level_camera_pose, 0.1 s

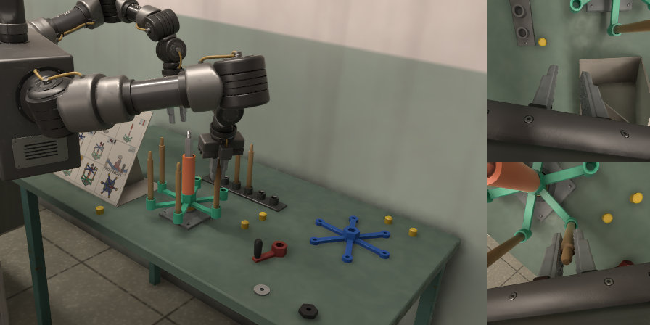R -36 595 1268, -8 98 19, 93 0 37, 15. L -174 536 1534, 12 98 -17, -81 0 -59, 29. Base. Camera 766, 2 40 92, 100 -6 0
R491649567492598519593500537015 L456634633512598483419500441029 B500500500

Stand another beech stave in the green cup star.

R491649567493598519593500536029 L456634633512598483419500441032
